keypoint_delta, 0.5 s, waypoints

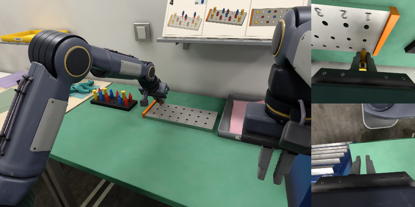R 178 279 226, 0 100 0, -90 0 43, 13. L -6 409 748, 25 82 52, -90 0 43, 15. Base. Camera 451, -3 49 87, 100 7 0

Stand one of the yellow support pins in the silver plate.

R500500500 L500504500512501493486501506 B500500500
